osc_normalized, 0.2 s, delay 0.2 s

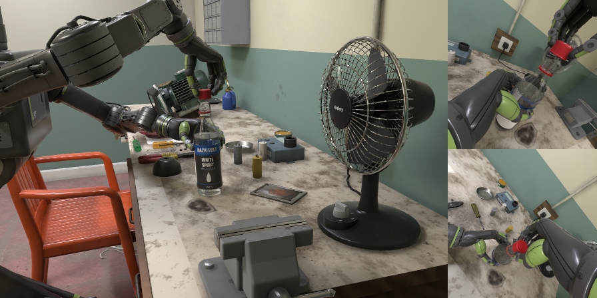R 521 -104 275, 1 0 -100, 90 43 1, 26, tips 15 26 124, 21 67 126, 4 67 125, -12 61 122, -28 63 109. L 518 -103 136, 18 -92 -33, -98 -15 -11, 61, tips 15 -12 124, 22 -88 125, 5 -88 125, -12 -84 121, -28 -85 109. Camera 368 -1096 409, 19 94 -28, 98 -21 -3

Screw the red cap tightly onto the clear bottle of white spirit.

[0.000, 0.000, 0.000, 0.000, 0.000, 0.000, 0.76, 0.000, 0.000, 0.000, 0.000, 0.000, 0.000, 0.000, 0.000, 0.000, 0.000, 0.000, 0.000, 0.000, 0.000, 0.000, 0.000, 0.000, 0.000, 0.000, 0.000, 0.000, 0.04, 0.000, 0.000, 0.000, 0.000, 0.000, 0.000, 0.000, 0.000, 0.000, 0.000, 0.000, 0.000, 0.000, 0.000, 0.000]
